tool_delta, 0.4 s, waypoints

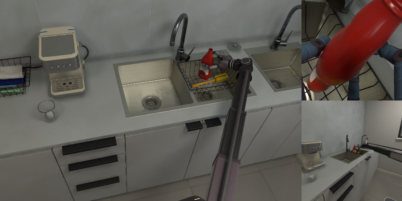R 411 1100 1278, -75 37 55, 58 -3 81, 48, tips 0 -43 146, 23 18 145, -18 16 144. Camera 1140, 4 76 65, 100 -5 0

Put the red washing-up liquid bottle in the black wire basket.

R500500500500500500514t500493500i509505500m490504501
